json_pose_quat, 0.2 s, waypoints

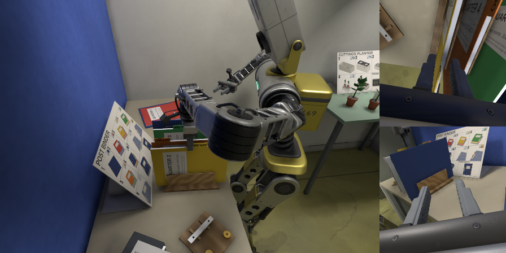R 276 -324 994, 47 88 0, 88 -47 0, 40. L 341 208 1035, 0 0 -100, 25 -97 0, 23. Base. Camera 220 776 1540, 17 -79 -59, -98 -19 -2
{"right": {"position": [0.276, -0.324, 0.994], "rotation": [0.364, -0.604, -0.365, -0.608], "gripper": 0.040}, "left": {"position": [0.341, 0.208, 1.035], "rotation": [0.000, 0.992, 0.127, 0.002], "gripper": 0.023}, "base": [0.000, 0.000, 0.000]}

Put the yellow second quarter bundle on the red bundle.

{"right": {"position": [0.276, -0.325, 0.994]}, "left": {"position": [0.341, 0.208, 1.009], "rotation": [0.001, 0.992, 0.127, 0.003]}}
